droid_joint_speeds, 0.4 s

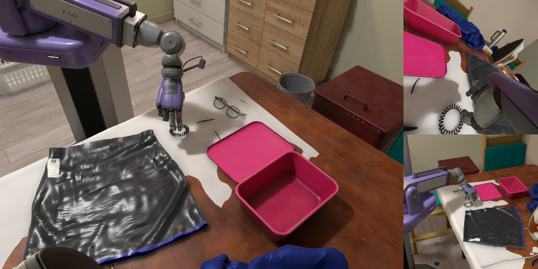R joints -83 76 17 -38 -70 87, 217 509 71, 0 0 -100, 99 14 0, 30, tips 15 25 122, 23 70 123, 6 70 123, -8 32 79, -18 32 71. Torso joints 651. Camera 896 706 695, -71 -13 -69, -18 98 0

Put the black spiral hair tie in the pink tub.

[0.01, -0.19, 0.030, -0.05, 0.16, 0.12, 0.68, 0.000, 0.000, 0.000, 0.000, 0.000, 0.000, 0.000, 0.000, 0.000, 0.000, 0.000, 0.000, 0.000, 0.000, 0.000, 0.000]
